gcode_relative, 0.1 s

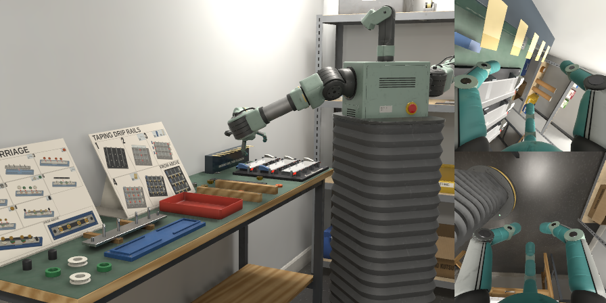R 406 -270 118, -6 0 -100, 27 -96 -2, 37, tips 0 -27 146, 23 14 147, -23 13 146. L 614 346 104, 71 -39 -59, 70 39 59, 109, tips 0 63 147, 54 -32 147, -54 -31 147. Base. Camera -2028 1164 505, 95 -25 -16, -26 -97 0

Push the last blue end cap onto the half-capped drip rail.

T1 G91 G1 X0.0 Y0.0 Z0.0 A0.0 B0.0 C0.0 S37.3
T2 G91 G1 X0.6 Y1.4 Z-3.1 A0.0 B0.0 C0.0 S109.7
